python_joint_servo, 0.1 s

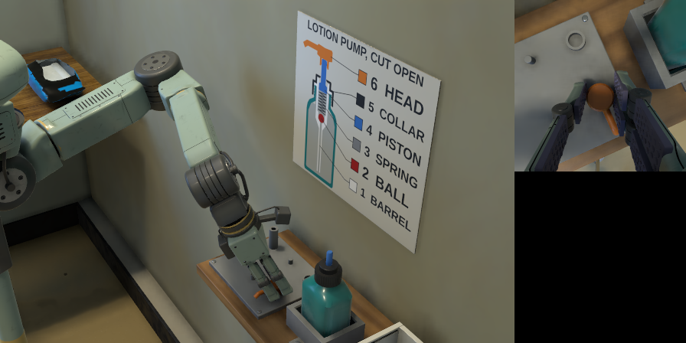R joints 14 105 87 117 101 83 -87, 425 -489 42, 30 -31 -90, -71 -70 0, 29. Torso joints 570. Camera -367 -1035 871, 68 51 -53, 60 -80 0
arm.servo_j([0.236, 1.836, 1.527, 2.035, 1.761, 1.457, -1.514])
arm.gripper.move(0.029)
torso.move(0.570)

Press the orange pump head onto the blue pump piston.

arm.gripper.move(0.019)
